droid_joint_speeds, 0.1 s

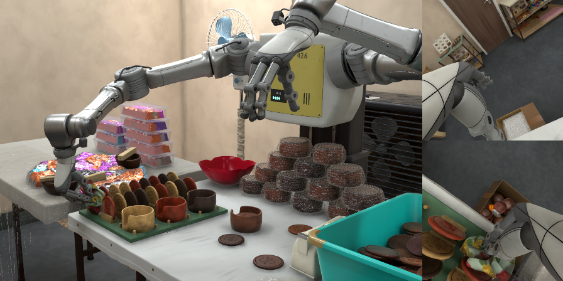R joints 59 55 -70 74 86 -81 34, 631 -382 68, -70 5 -71, 71 -6 -71, 0, tips 17 44 135, 26 55 136, 7 54 137, -11 50 131. L joints 65 71 -39 105 69 -84 45, 699 363 425, 0 0 -100, -100 0 0, 104, tips 9 10 133, 25 -112 135, 6 -113 135, -11 -113 131. Torso joints 729. Base. Camera 1421 923 560, -70 -69 -21, -70 71 0

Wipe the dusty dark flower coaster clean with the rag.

[0.00, -0.09, -0.16, -0.21, 0.05, 0.16, -0.11, 1.00, 0.000, 0.000, 0.000, 0.000, 0.000, 0.000, 0.000, 0.000, 0.000, 0.000, 0.000, 0.000, 0.00, -0.01, -0.01, 0.00, -0.01, 0.00, 0.00, 0.00, 0.000, 0.000, 0.000, 0.000, 0.000, 0.000, 0.000, 0.000, 0.000, 0.000, 0.000, 0.000, 0.002, 0.000, 0.000, 0.00]
